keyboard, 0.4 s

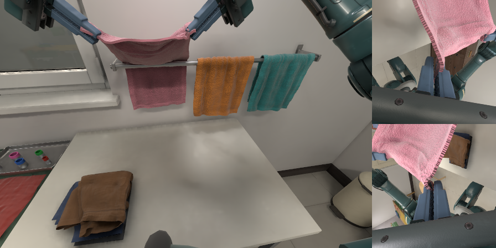R 16 29 364, -72 66 -22, 59 74 31, 3. L -185 33 336, 75 67 1, 66 -74 -9, 4. Base. Camera 1293, 0 60 80, 100 0 0

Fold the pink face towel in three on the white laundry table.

R> r30 x3 L> r30 z2
